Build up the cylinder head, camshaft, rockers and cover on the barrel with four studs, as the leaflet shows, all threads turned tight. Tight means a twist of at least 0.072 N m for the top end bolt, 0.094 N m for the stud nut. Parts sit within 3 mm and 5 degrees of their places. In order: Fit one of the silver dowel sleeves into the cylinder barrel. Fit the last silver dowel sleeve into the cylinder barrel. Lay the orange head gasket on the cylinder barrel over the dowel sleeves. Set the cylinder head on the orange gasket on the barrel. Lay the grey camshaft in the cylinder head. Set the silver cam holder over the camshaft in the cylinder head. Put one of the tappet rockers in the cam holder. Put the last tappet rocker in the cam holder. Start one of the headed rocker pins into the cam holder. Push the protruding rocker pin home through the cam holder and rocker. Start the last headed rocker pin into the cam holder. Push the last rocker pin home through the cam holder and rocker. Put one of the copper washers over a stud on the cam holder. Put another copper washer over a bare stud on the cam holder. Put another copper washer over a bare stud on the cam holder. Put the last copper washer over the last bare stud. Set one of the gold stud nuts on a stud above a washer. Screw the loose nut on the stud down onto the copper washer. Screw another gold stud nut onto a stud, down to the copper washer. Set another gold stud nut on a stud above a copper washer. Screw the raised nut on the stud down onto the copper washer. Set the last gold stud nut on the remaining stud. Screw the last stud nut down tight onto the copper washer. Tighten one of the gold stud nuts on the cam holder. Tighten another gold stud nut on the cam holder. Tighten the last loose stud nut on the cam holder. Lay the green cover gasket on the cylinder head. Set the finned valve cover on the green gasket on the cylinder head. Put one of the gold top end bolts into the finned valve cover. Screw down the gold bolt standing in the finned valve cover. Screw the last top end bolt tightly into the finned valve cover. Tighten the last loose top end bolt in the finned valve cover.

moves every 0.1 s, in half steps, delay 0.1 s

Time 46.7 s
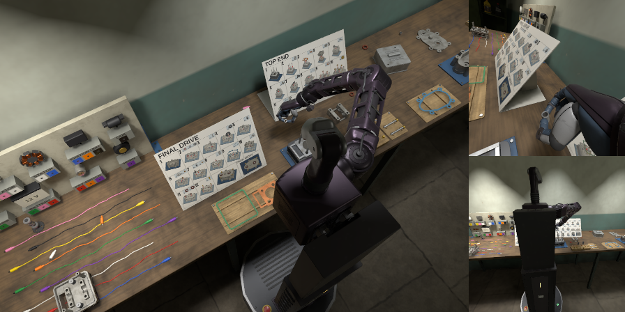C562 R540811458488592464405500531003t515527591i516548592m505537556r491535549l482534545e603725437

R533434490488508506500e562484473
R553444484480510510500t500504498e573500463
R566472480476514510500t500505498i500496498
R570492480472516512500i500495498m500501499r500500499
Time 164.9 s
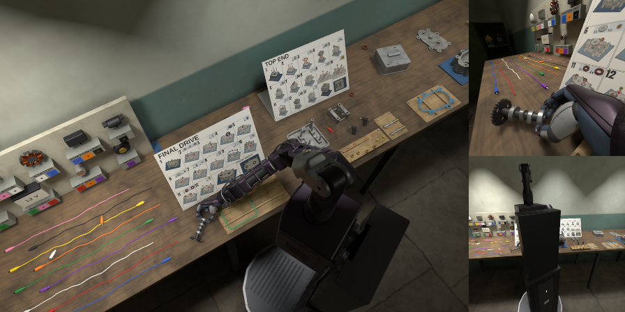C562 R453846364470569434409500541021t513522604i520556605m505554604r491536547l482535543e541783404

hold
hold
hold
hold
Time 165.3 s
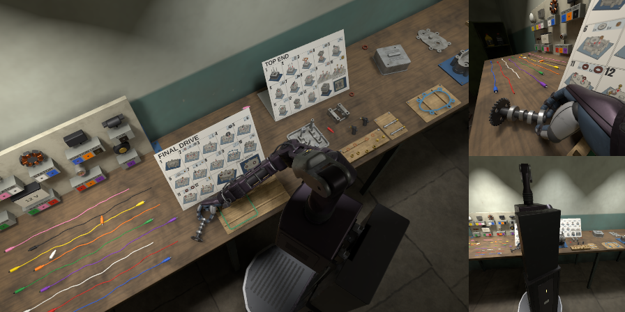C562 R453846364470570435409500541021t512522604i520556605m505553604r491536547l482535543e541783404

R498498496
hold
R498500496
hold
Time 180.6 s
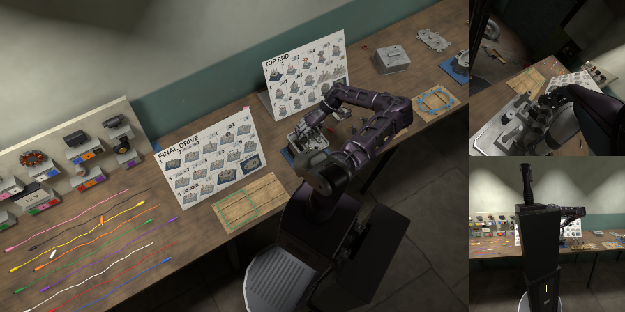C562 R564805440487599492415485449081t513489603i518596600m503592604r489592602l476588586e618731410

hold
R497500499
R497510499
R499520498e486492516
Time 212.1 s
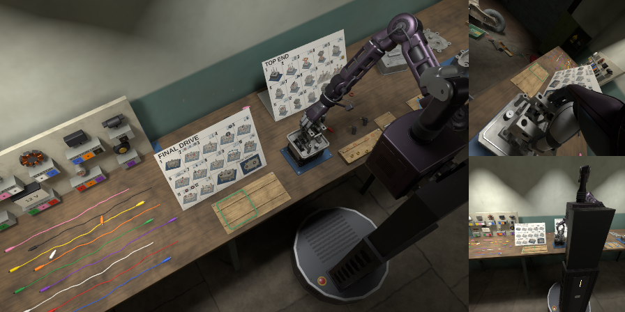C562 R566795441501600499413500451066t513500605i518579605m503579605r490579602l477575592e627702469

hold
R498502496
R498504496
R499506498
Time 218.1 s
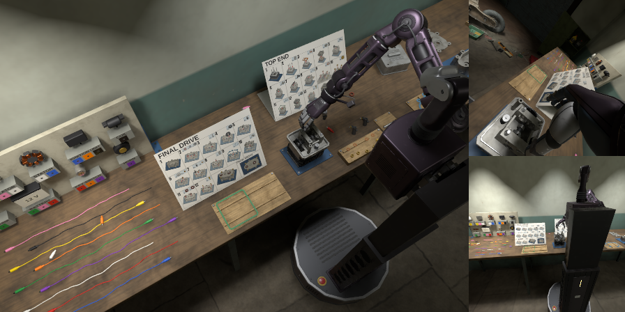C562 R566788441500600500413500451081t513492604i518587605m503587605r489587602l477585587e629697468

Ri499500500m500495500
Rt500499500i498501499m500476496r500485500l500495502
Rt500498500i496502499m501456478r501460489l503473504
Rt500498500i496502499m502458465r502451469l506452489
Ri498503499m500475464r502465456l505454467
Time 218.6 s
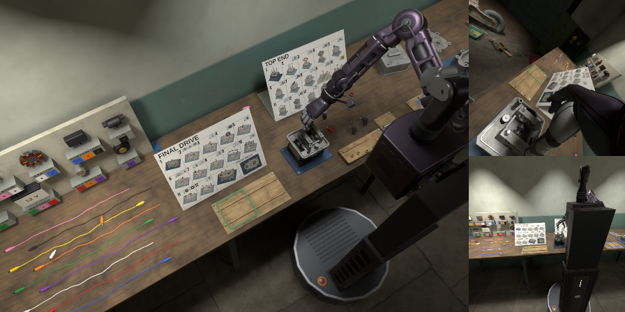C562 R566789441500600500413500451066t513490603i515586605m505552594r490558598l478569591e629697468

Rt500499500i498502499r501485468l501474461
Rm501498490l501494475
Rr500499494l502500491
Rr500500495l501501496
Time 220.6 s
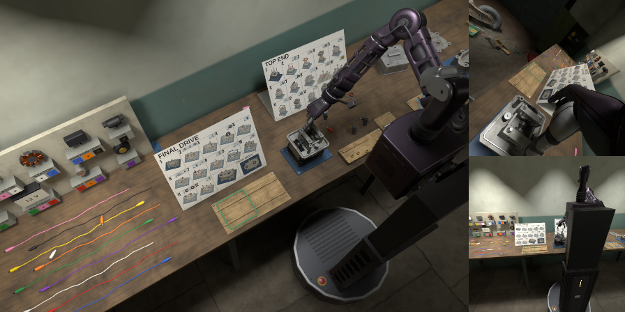C562 R568790442502600501410503457051t513496605i513581605m505537562r491533556l482533550e625692464

R554518531507544492500t500511500i500488500
R551520530507544492500t500513500i500487500e564536528
R549522529506544490500t500513500i500488500e566546527
R548524532505544488500t500510499i500491499m500500499r500501499e569554525
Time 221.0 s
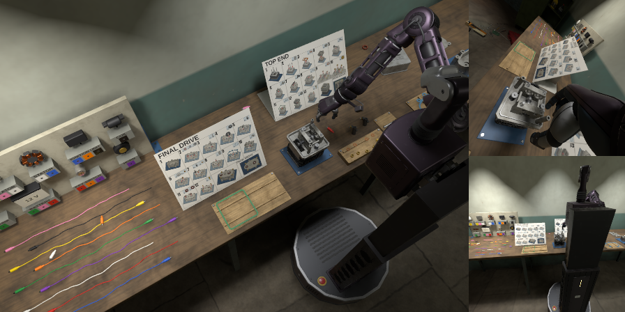C562 R580794450509600504401509490029t513511605i513566605m505537562r491533556l482533550e638699471

R550526533503544489500t500498500i500499500m500499500e568558519
R551530534503544489500t500501500i500499500m500500501e565560514
R550532533501544488500t501514497i502485497m500500499e563564508
R550534533501544488500t500501500i499500500m500501500e558562504
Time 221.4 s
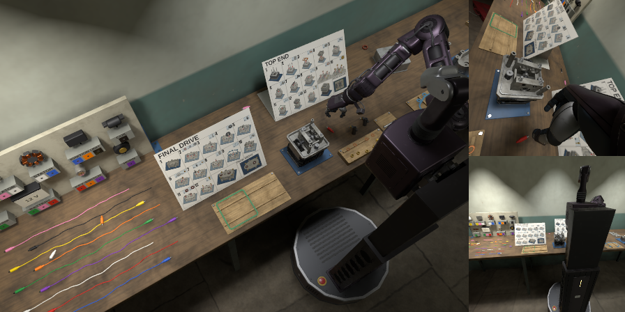C562 R591800457518598501404517523022t513515604i513561605m505536563r491534555l482533550e653711475

R551536534498544487500t501512498i501489498m500500499e555560499
R549536534498542487500t499495501i499507501m500500501e552556496
R551538534498544487500e543548492
R551538534498544487500e534536492
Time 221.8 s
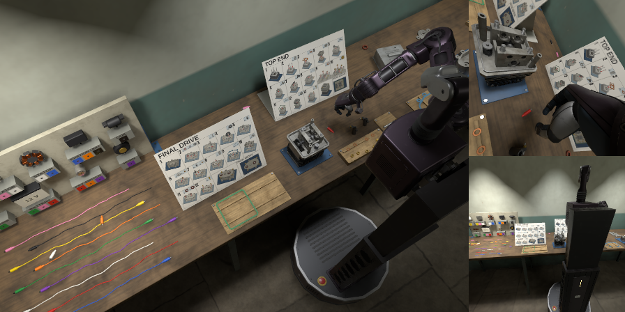C562 R603808465526596492419527552011t513523604i513555604m505537562r491534555l482533550e665724475

R550538535498544487500e528528493
R550538535497544490500e530534489
R550536533497542490500e526530489
R552538532496542488500
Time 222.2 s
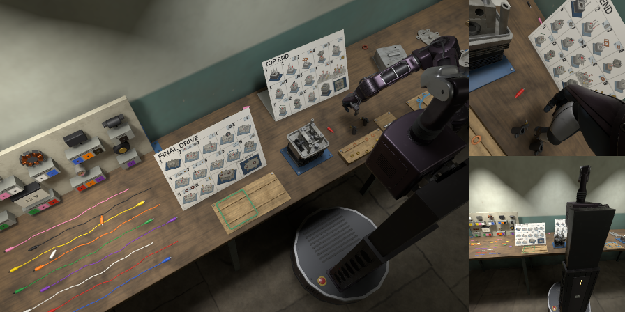C562 R615817472530593480443534575018t513518604i513560605m505537563r491534555l482533550e672732473

R551538534498544487500
R551538534498544487500
R551536534498544487500
R551538534496544488500
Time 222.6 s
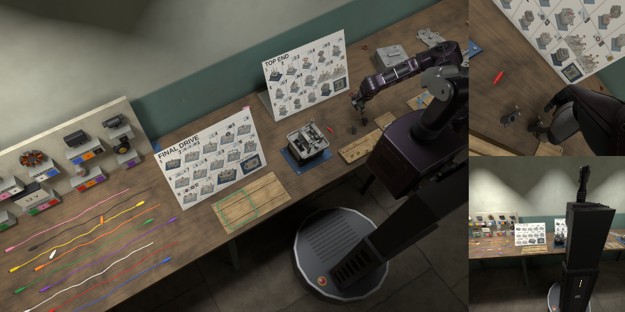C562 R626825480529590468474540588018t512518604i513560605m505537563r491534555l482533550e675736471

R551538534496542488500
R537526524498530492500
hold
R500500500502502499500
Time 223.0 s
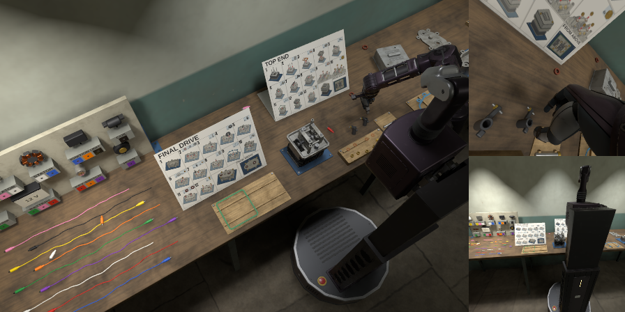C562 R636832486525587458500543590018t512518604i513560605m505537563r491534555l482533550e676740470

hold
hold
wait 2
R501498497
Re496496502
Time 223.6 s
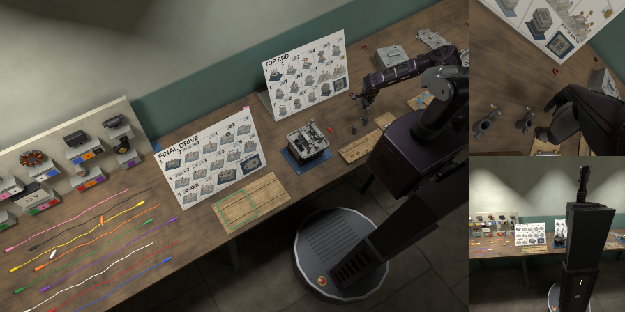C562 R635832486526587459500543590018t512518604i513560605m505537563r491534555l482533550e676740470

hold
hold
R499518489500498500500
R502538481
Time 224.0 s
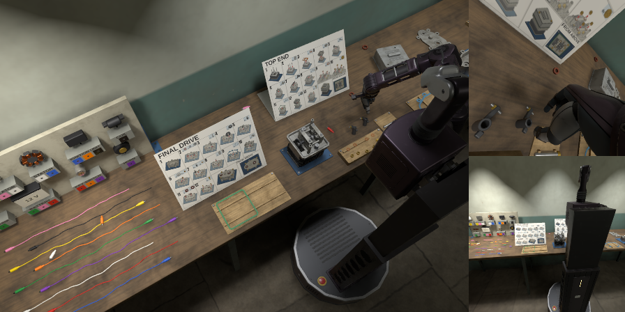C562 R636832486526587459500543590018t512518604i513560605m505537563r491534555l482533550e676739471

R503538480
R503530483
R504524487
R505518488
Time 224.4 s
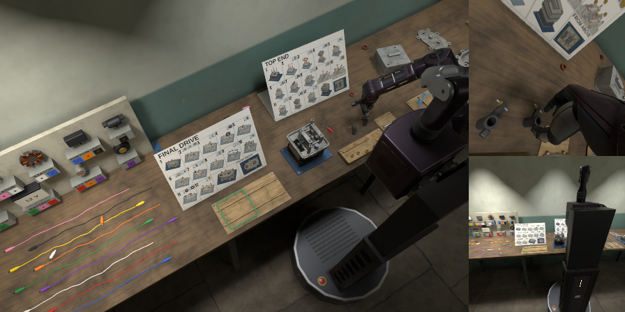C562 R636839482526587459499543590018t512518604i513560605m505537563r491534555l482533550e674744470

R503508492500498500500
hold
hold
hold
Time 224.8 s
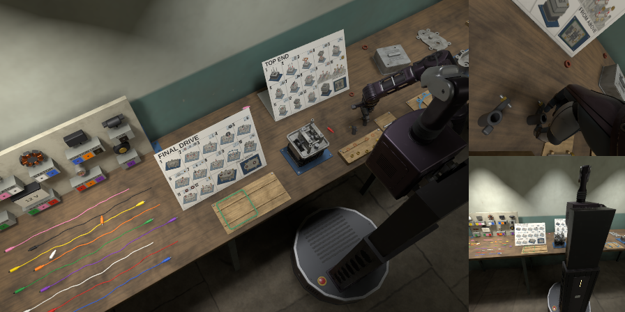C562 R637842481526587459499543590018t512518604i513560605m505537563r491534555l482533550e674745470

Rt500504500i500497500
hold
Rt500504500
Rt500504500i500497500
Ri500497500
Rt500503500
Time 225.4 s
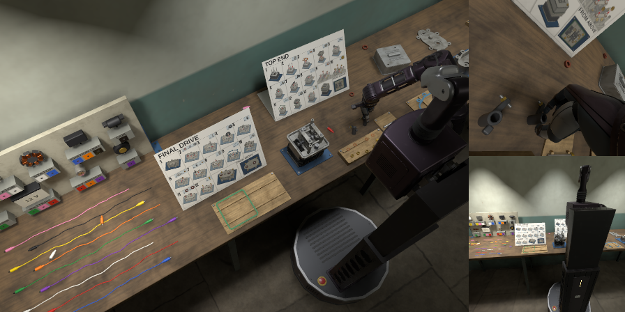C562 R637841481526587459499543590011t513523604i513557605m505537563r491534555l482533550e674745470

Rt500503500i500497500
R499500498t500503500i500497500
Rt500503500i500497500
Rt500499500i500497500
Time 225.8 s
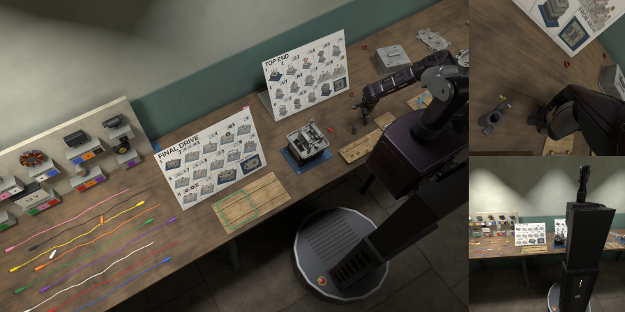C562 R637842481526587459499543590007t513526604i513554605m505537563r491534555l482533550e674745470

Rt500501500i500499500
Rt501506498i501495498m500500498r500500499l500500499
Rt500504499i500497499m500500497r500500497l500500498
Rt500504499i500497499
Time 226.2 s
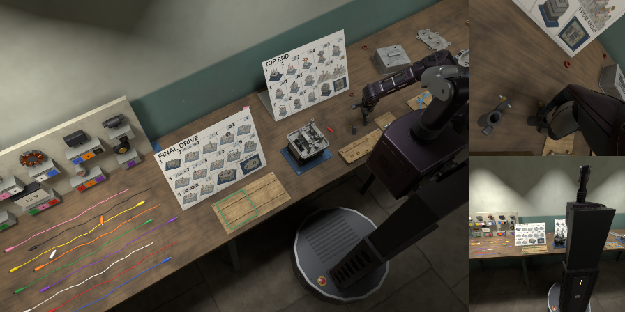C562 R637842481526587459499543590005t513527604i513552605m505537562r491534555l482533549e674745470

Rm500500497l501500498
Rr500501498
Rm500500498l500501498
R504498498501498506500
R511500499501490520500
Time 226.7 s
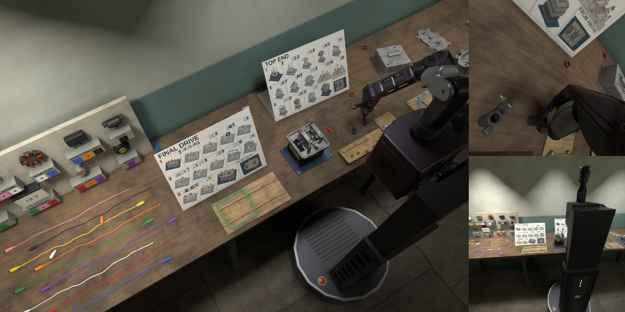C562 R637842481526587459499543590006t512527604i513552605m505537558r491535551l482533547e674745470

R518500500501484529500
R520500499503484532500
R517500498505484531500t501505499i501496499m500500499
R515500499505484531500r500500499
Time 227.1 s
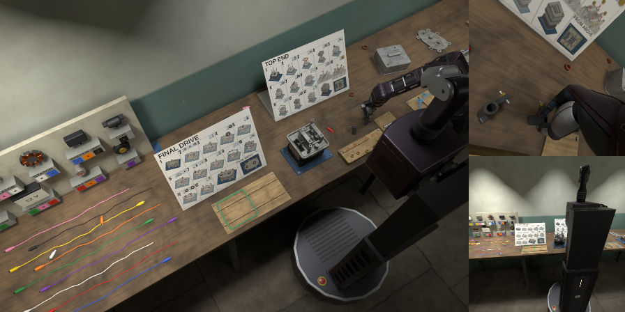C562 R640842482514591462483540590005t512527604i513552605m505537558r491535551l482534546e684744466

R516502501506482529500i501495499m500500498
R517504503506480526500t500505499i500494499l500500499
R514504502510476520500r500500499
R513504503514472513500t500507498m500500499r500501498
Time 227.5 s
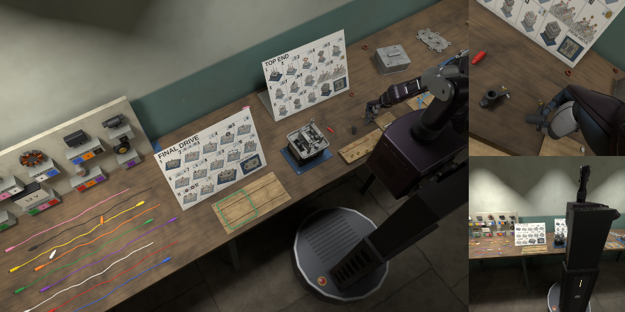C562 R643842482498594467462530587005t513527604i513552605m506537556r492535550l482534546e694743461

R509506504517470511500t501505499i501497499l501501499
R508508507517472511500i500498499m500501499
R507508505513476509500t500499502i500500502m500500507r500498507l501499505
Rt499499502
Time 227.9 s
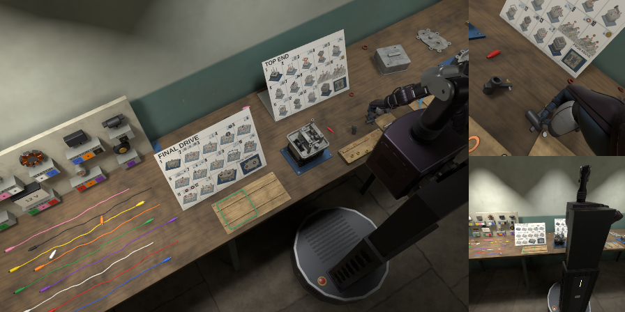C562 R646844484495597477442516580000t513534603i514546604m506537555r492536549l482535544e697745457

Rt499500501i500499501
Rt499502501i501496500
R500500500500500500500t499500500i500497499
Rt499505498i501492497m500500499r500500498l500500499
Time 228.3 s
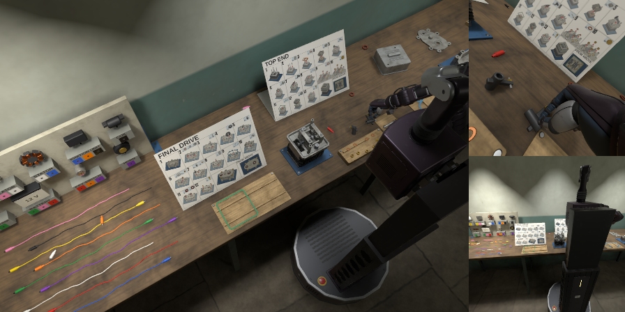C562 R646844484495598480437513577000t514535604i514546606m506537562r492534556l482533550e698745456

Rt500508497i502489496m500500497l500500498
Rr500500497
Rt500508498i501495498m500500497l500500498
Rt500507499i500498499r500501498
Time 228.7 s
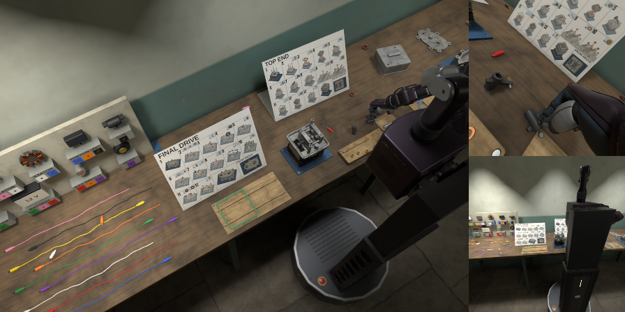C562 R646844484494598480437512576000t513534605i515541605m506537560r492533554l482533548e698745456

Rt499504499i499500500m499500500r500501500
Rt499503499i499501500m500500502r500500501l500500501
Rm500500503r500500502l500500502
Rt500506498i501497499m500500502
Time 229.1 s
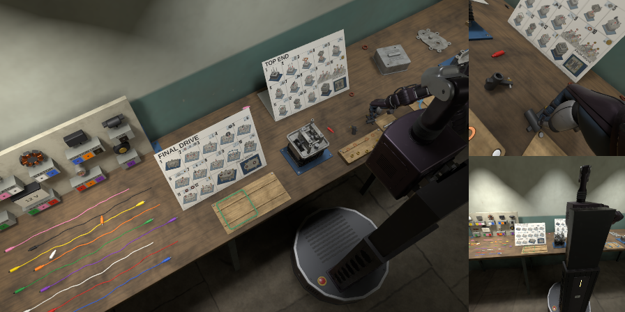C562 R646844484494598480437512576000t513534605i514543605m505537559r492534553l482533547e698745456

Ri501496499m500500499r500501500l501500500
Ri501497499r500500499
hold
R496500497t500506498m500500499r500500498l500500499
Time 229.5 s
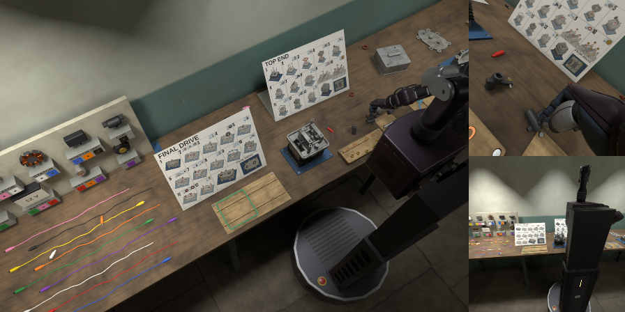C562 R646844484495598480437512576000t513534605i515543605m505537559r492534553l482533548e698745456

R496488497502508499500t500505498r500500499
R496478497504514495500i500498499
R495478498508522494500t500503499i500499500m500500501
R494486496511528495500r500500501l500500501
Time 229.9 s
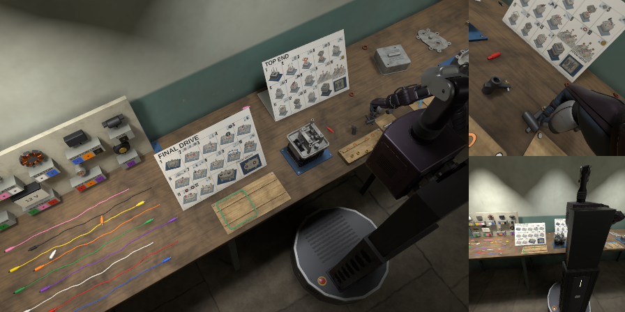C562 R646841484495598482442512581000t513533605i515542605m505537559r492534552l482533547e700744455

R494492496511530495500t500506498i501498499
R493492499511528495500m500500499r500500499l500501500
R493492499512528492500l500500499
R493492499512530492500m500500498
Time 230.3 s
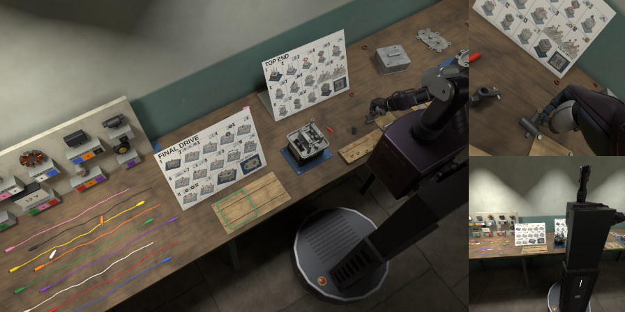C562 R645839484497600491462507592000t513535604i515544606m505537559r492534552l482534548e702747452

R492494497511530495500l500500499
R492494497511526495500
R495496498507516496500
hold
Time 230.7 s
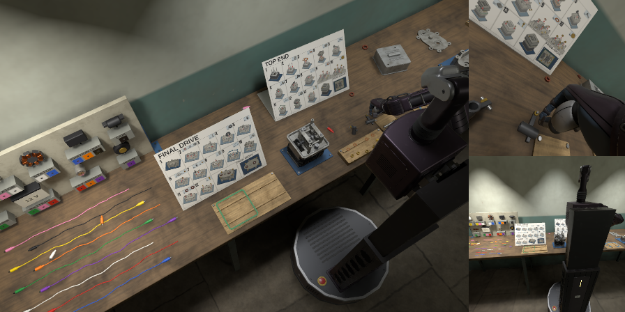C562 R643838484500600499482501598000t513535604i515544606m505537558r492534551l482534547e700751453

R499500498
hold
Ri500498499
Rt500498500i500504501m500499503
Rt499485502i500520503m499501518
Rt499468503i502536501m499516539r500500502l501500501
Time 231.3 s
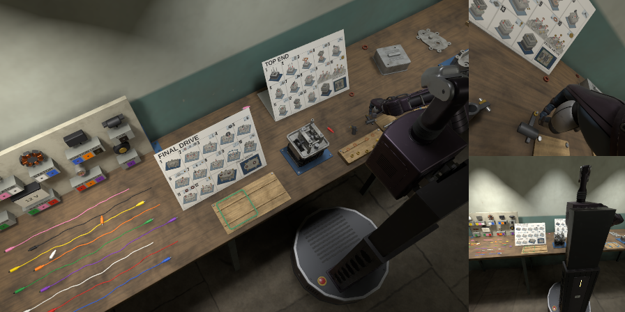C562 R644838484500600500483500599000t513535604i515547606m505536559r492534551l482534547e699751453

Rt500458499i504536499m500544543r500499502l501499502
Rt501466497i505528495m501552529r500499503
Rr500500502l500499502
Ri502507498m501518500
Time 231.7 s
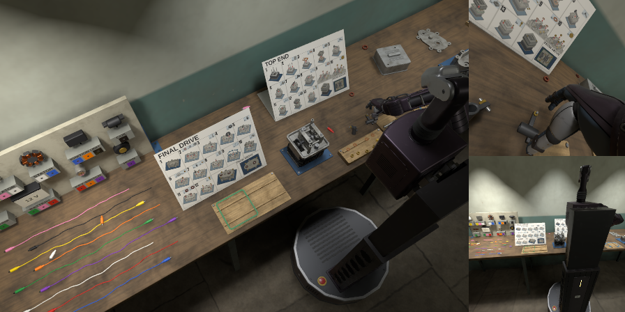C562 R644838484500600500483500599077t512493604i519585606m505579606r492533554l482533549e699751453

Rr500500501l500500501
Ri500502499r500500501
Rt500509501i500495501m500495499
Rt500516502i500488501m500488500
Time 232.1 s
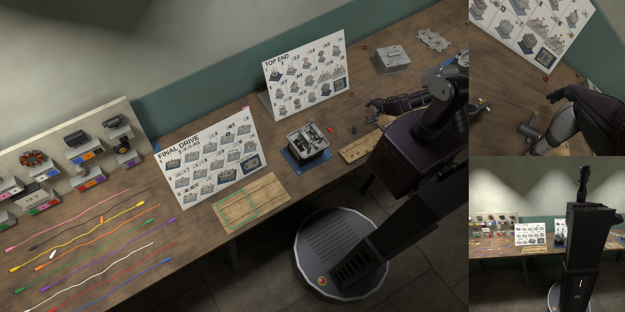C562 R644838484500600500483500599081t513489603i520588605m506589605r492533555l482532550e699751453

Ri500489500m500488500
Rt500506500m500494500
Rt500503500i500499499m500495500
Rt500505500i500499500
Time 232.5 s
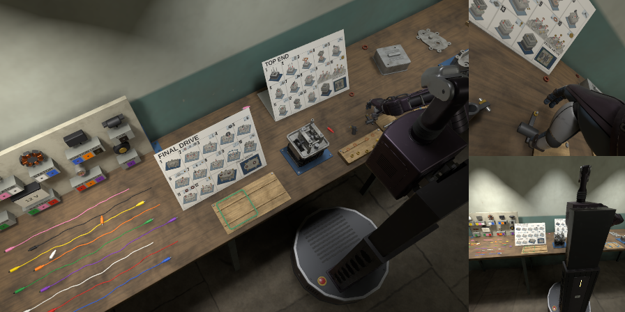C562 R644838484500600500483500599061t513503605i520575605m506578605r492533555l482533550e699751453

Rt501524498i499489500m500488499r500501498l500501499
Rt500508500i500495500m500496500r500501500l500501500
Rt500495500i500501500m500501500l500500501
Rr500500501
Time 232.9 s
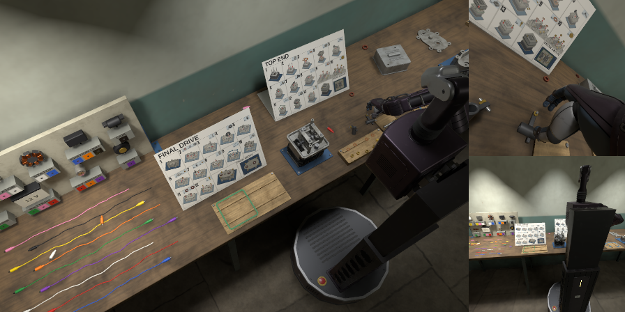C562 R644838484500600500483500599040t513517604i520569605m506570605r492534555l482533549e699751453

hold
Ri500501500
hold
R499502498
R496516497500488500500
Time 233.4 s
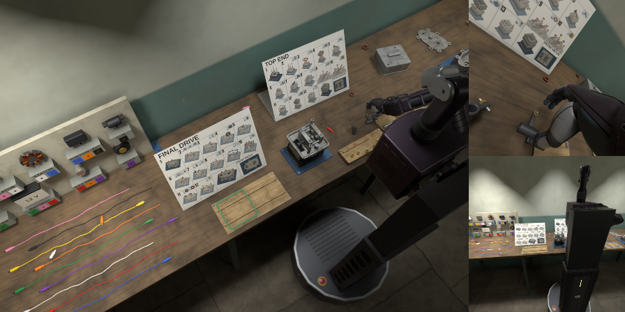C562 R644838484500600500483500599056t513505605i520574605m506574605r492534555l482533550e699751453

R494530496500478500500
R495532496500482500500
R496526497500490500500
R499522498
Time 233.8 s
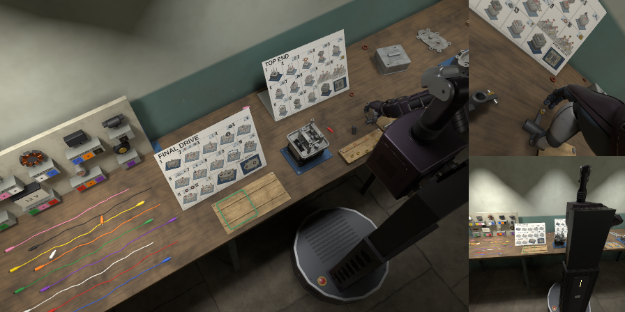C562 R643843484500600499472501596056t513505605i520574605m506574605r492534555l482533550e698753453

R499518498
R497510499
hold
hold
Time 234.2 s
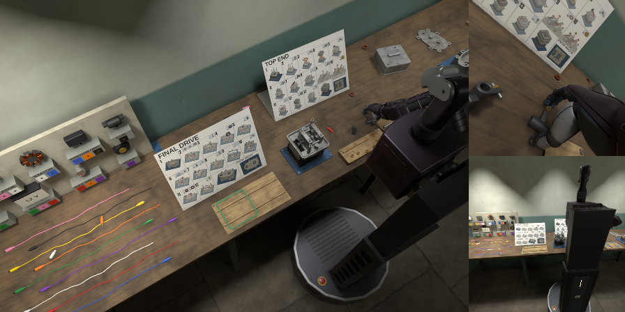C562 R643847484500600499471501596056t513505605i520574605m506574605r492534555l482533550e697756452

hold
Rt500504500i500496500m500495500
hold
Ri500496500m500495500
Rt500503500i500495500m500495500
Rt500504500i500495500m500495500
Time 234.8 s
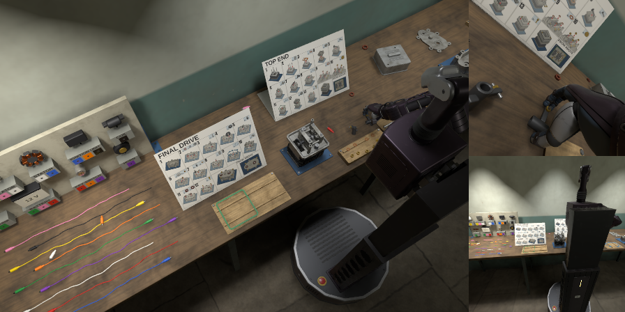C562 R643847484500600499471501596049t513509605i520570605m506569605r492534555l482533550e697756452

Ri500495500m500495500
Rt500499500i500495500m499500500
Rt500502500i500499500m500499500
Rt500507499i500498499m500497499r500500498l500500498
Rt500511499i499497499m500495499l501500498
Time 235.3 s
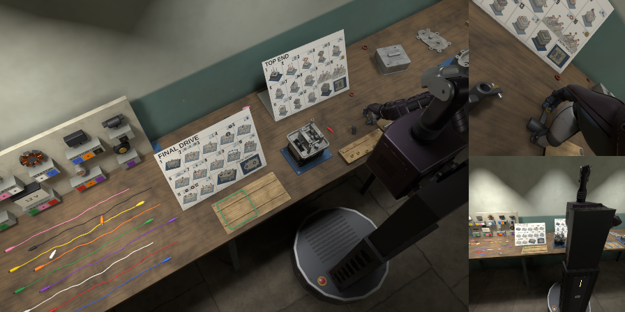C562 R643847484500600499471501596044t513510605i520566605m505566605r492534555l482533550e697756452

Rm500496499r500500497
Ri499495500m500494499l501500498
Rt501509499r500500498
Rr500500498l500500498
hold
R500490500m500495499r500500498l500500498e500490504
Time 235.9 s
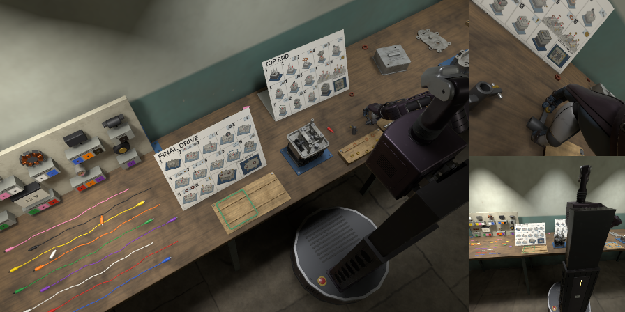C562 R643847484500600499471501596042t513511605i520565606m505565605r492534551l483533547e697756452

R500472500
R491448496r499500498l500500498
R479422490
R459414481500498500500
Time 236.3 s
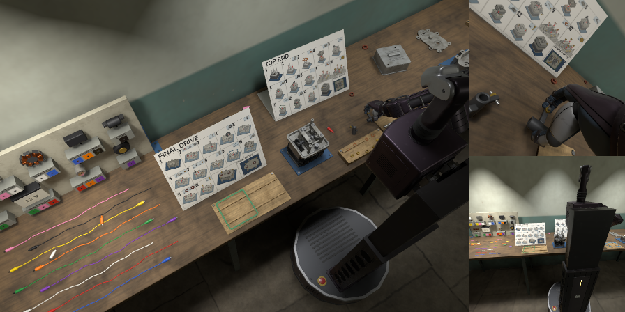C562 R642839483500600499471501596042t513511605i520565606m505565605r492534549l482533545e699752453

R435424470499494503500r500501498l500501499
R421434464499494503500
R416436462499494503500e466504526
R416436462499494503500e457506531
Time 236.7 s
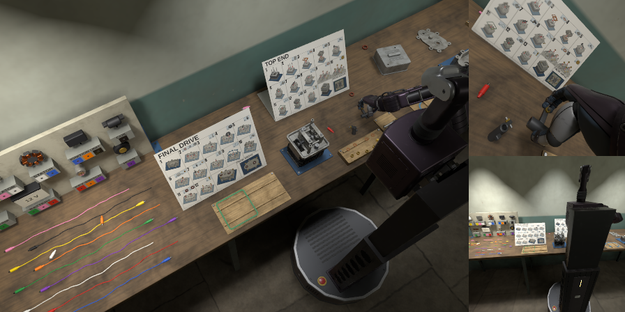C562 R628823477499600499467500595042t513511605i520565606m505565605r492535548l482534544e698748455

R416436462499494503500e449510533
R424442465499494503500e447510529
R433450469499494503500e447502529
R438456471497496504500e435468544
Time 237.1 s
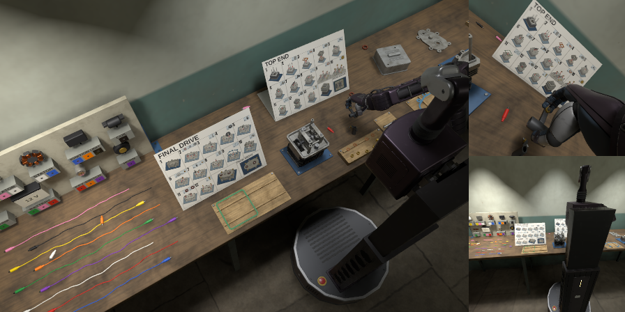C562 R611810470497600499463500593042t513511605i520565606m505565605r492535547l482534543e687750462

R435454470497496504500e407418563
R428450469499494503500e381390561
R423450468501494502500e373396542
R413458461499494503500e374420522
